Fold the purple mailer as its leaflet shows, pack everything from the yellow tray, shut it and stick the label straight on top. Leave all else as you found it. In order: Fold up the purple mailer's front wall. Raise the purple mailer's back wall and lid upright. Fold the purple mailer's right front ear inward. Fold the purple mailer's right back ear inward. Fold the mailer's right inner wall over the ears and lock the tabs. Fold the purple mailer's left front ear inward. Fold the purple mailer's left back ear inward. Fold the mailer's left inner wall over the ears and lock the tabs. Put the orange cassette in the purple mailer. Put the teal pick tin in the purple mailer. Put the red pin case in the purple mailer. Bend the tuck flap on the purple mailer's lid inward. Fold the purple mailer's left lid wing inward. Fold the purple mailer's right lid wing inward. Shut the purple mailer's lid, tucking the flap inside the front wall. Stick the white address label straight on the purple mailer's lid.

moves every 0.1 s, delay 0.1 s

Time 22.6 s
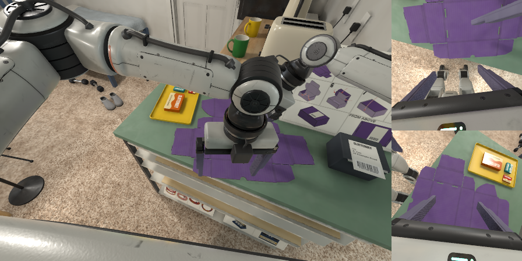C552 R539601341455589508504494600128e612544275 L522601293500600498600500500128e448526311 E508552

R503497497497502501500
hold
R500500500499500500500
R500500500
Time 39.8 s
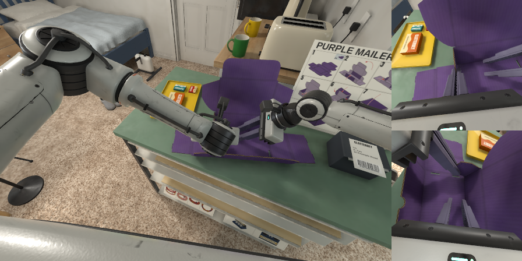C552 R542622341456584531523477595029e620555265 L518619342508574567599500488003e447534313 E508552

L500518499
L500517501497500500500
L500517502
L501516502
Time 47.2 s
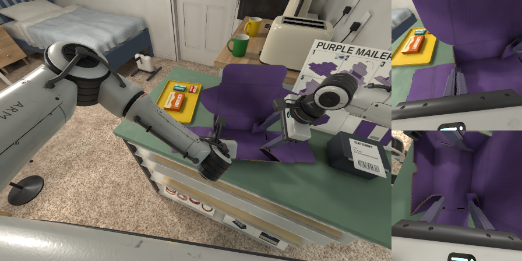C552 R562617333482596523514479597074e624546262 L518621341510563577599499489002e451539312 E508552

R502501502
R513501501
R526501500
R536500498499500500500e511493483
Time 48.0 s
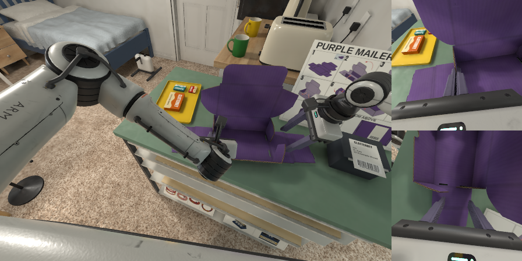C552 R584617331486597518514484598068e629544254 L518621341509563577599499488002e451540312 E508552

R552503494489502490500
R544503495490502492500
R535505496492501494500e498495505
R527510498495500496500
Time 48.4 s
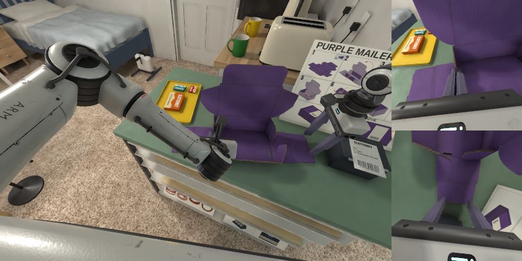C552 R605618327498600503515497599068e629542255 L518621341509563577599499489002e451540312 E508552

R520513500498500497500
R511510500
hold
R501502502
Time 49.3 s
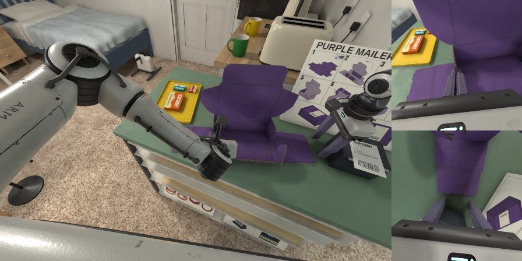C552 R612622327502600501515499599068e629542255 L518621341509563577599499489002e451540312 E508552

R501511503
R497508503
R493504503
R489504503
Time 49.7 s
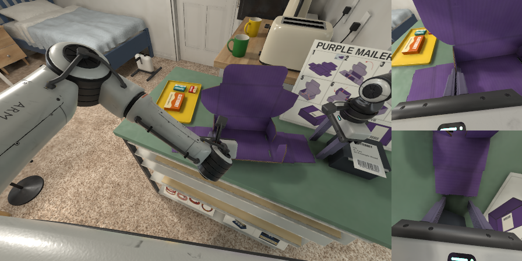C552 R612625327502600500515499599068e628544256 L518621341509563577599499489002e451540312 E508552

R488503503
R491502503498500501500
R492501503496500502500
R492499504494501504500
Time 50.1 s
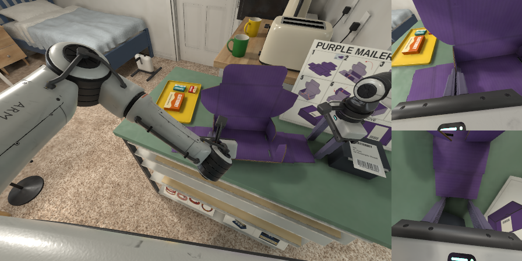C552 R610625327503600499514500599067e627544257 L517621341509563577599500489002e451540312 E508552

R492498504493500505500
R492499504496498505500
R492500504499497504500
R493501505500497504500
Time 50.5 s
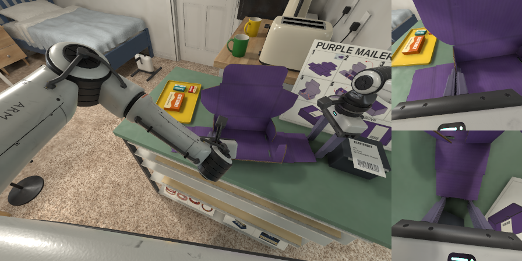C552 R609624327500600491512509599068e625544261 L517621341509563577599500489002e451540312 E508552

R494500505500496504500
R494495504500497502500
R493490504500499500500
R490486504500499504500
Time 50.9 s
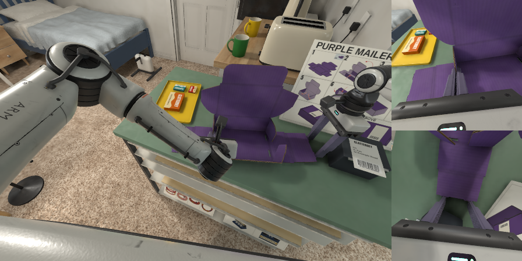C552 R609623327498600491507509599068e625544261 L518621341509563577599500489002e451540312 E508552

R488485504501499510503
R487489503502500512500
R486494501503500512519
R484502496505501510500
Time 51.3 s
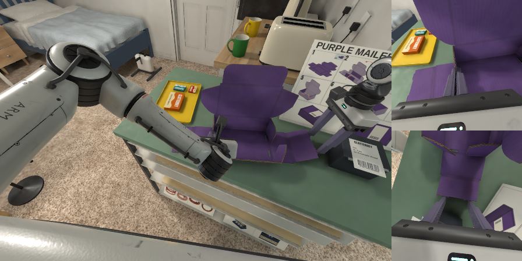C552 R606616327489599493508508599068e626542260 L518621341509563577599500489002e451540312 E508552

R482508491507502508535
R483513487505502507500
R485514486502501506521
R488516485500499505500e505501487
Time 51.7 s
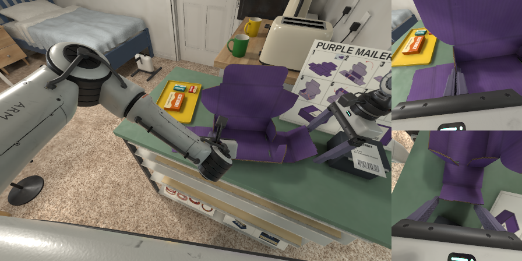C552 R600618323478598502510500599108e631544250 L518621341509563577599500489002e451540312 E508552

R489515488499499505500e504499489
R488513491498499504500
R489506500499499503500
R489504503499499503500
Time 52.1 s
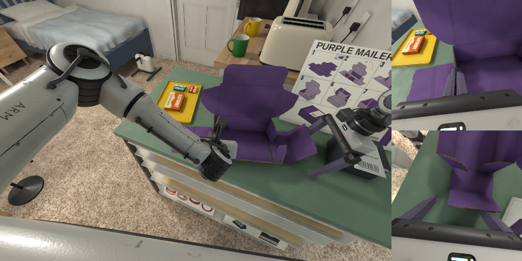C552 R595623317472596502510500599128e633544245 L518621341509563577599500488002e451540312 E508552

R490503503
R492500503501500500500
R494497503502500499500
R497494503502500497500
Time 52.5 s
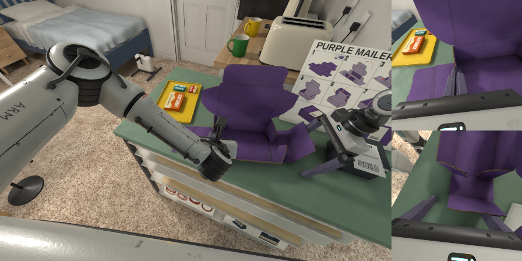C552 R591623318469595503510500599128e633545246 L518621341509563577599499488002e451540312 E508552

R498492502501500496500
R497490502502501494500
R496489503503501493500
R498494503502500495500
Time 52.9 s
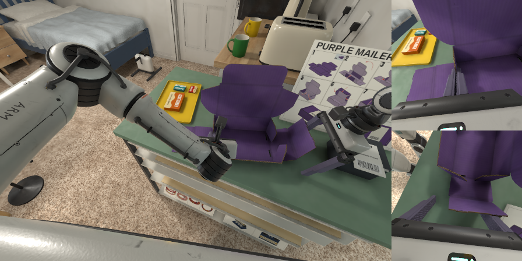C552 R589619318475597506511496599128e633543245 L518621341510563577599499488002e451540312 E508552

hold
hold
R496497503502500496500
R492491503505501491500
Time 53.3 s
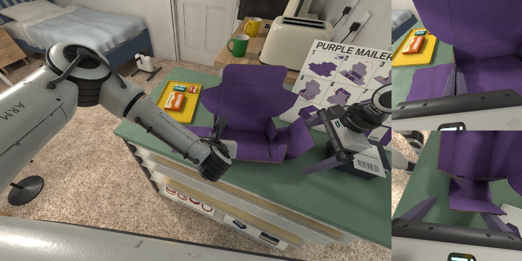C552 R589617318480598509511494599128e633542245 L518621341509563577599499489002e451540312 E508552

R488488504507501488500
R486489504508501487500
R482489505508500489500
R478490505508500493500
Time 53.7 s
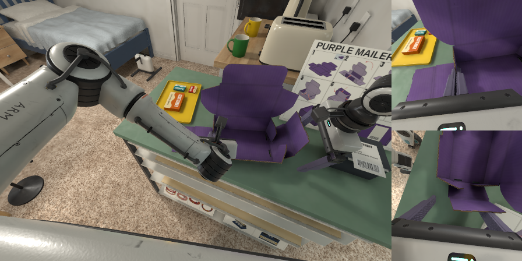C552 R584612319496598519511481598128e633541247 L518621341509563577599499489002e451540312 E508552

R475493506506500496500
R474496506504499498500
R475500505502499499500
R478502505500500500460
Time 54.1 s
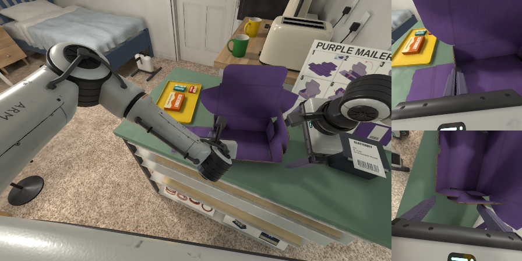C552 R574607320504596529509470595128e629541254 L518621341509563577599499489002e451540312 E508552

R483502505498500501460e492498515
R484501507498500503460 L500523498
R485501508
R485502509499502505460 L500523498
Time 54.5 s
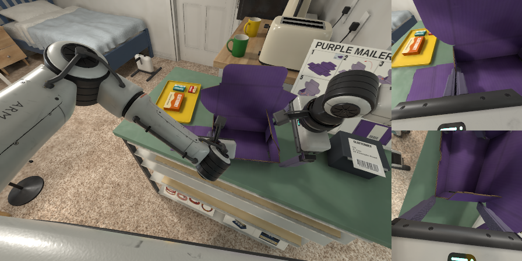C552 R569607321508596527507473596125e626540261 L517621342510563577599500488002e450539312 E508552

R484502510499502505462
R482502510499501505500 L501523497
hold
R484504508499502506500 L504523495
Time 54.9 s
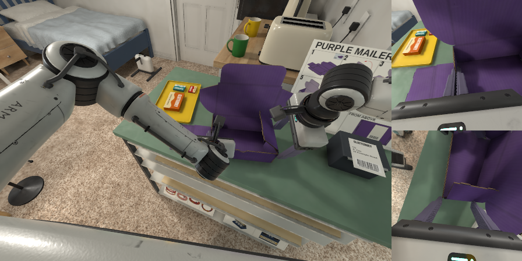C552 R568606322508597525507475597081e624540263 L516621342509563577599500488003e450540312 E508552

R479506510494502507500
R473509510488502507500
R470509511483503508500
R469509509480504510500
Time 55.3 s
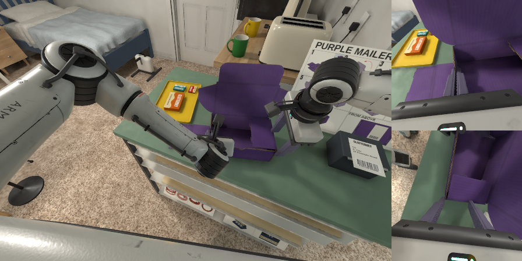C552 R567607322510598517506483598072e621540268 L515621344507563578599501490003e449539313 E508552

R476507507479504509500
R507503502506498499500 L499503503500500501500
R514503499
hold
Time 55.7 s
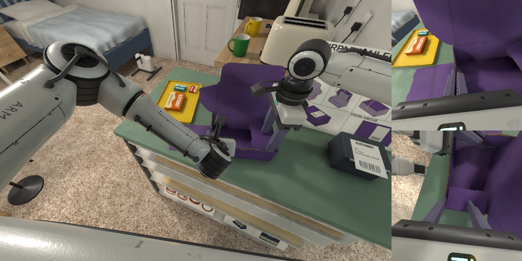C552 R560606323506600504508496600066e616540273 L516621342508563577599501490002e451539311 E508552

hold
hold
R501505497498501501530 L499507502495499501500
R500504493496502502500 L500510502491499501500
